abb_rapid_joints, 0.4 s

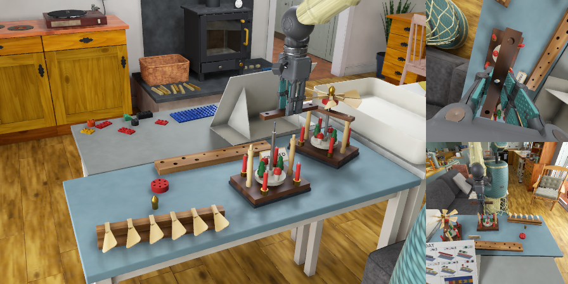R joints 166 9 -17 110 -6 -55 -79, 621 -426 272, -1 -1 -100, 90 -43 0, 26. Torso joints 476. Base. Camera 126 570 705, 55 -71 -45, -79 -62 1
MoveAbsJ [166.3,9.0,-16.6,109.9,-6.3,-54.6,-79.3], vmax, fine, tool0;
g_MoveTo 25.6;
Set_torso [476.0];
Set_base [0.0,0.0,0.0];

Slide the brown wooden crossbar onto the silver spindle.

MoveAbsJ [163.1,8.4,-13.8,108.2,-5.2,-53.4,-77.8], vmax, fine, tool0;
g_MoveTo 0.1;
